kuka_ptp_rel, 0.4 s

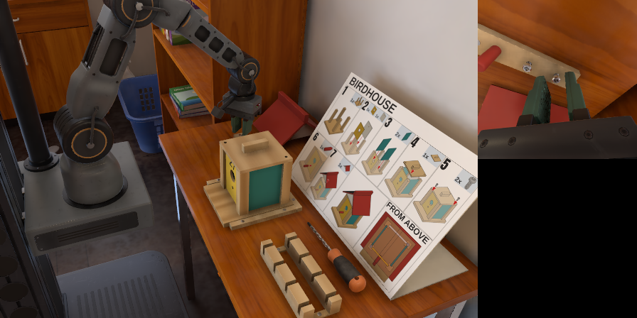R joints -7 21 111 0 47 -31, 499 52 47, 0 1 -100, -61 79 0, 22. Torso joints 356. Base. Camera 82 -907 678, 32 75 -58, 92 -39 0

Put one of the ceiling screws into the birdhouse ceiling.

PTP_REL {A1 0.00, A2 0.32, A3 0.18, A4 -0.16, A5 -0.67, A6 0.09}
